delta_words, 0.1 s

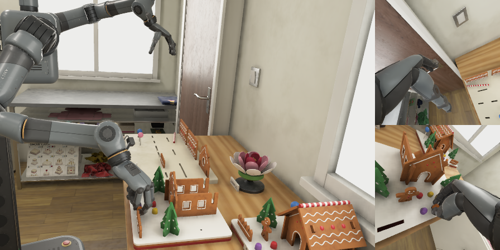R -101 474 736, 0 100 0, 85 0 -53, 7, tips 17 36 124, 25 61 125, 6 58 125, -14 42 56. L -115 84 1462, 0 100 0, -89 0 -47, 96, tips 17 13 122, 29 -106 123, 6 -107 125, -18 -107 121. Base. Camera 513, 2 29 96, 100 -8 0

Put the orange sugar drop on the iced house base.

R down 4 close 7t501508498i500497499m500497499r500499501 L right 0 B500500500
